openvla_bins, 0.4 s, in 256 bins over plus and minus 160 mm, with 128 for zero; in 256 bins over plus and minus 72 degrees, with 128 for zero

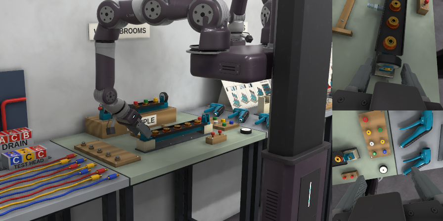R 308 -196 1817, 0 97 23, 73 -15 66, 94. L -91 83 1512, 53 61 59, 68 12 -73, 60. Base. Camera 1298, 0 -97 -23

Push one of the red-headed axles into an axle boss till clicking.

128 128 128 128 128 128 255 126 124 125 128 128 128 167 128 128 128
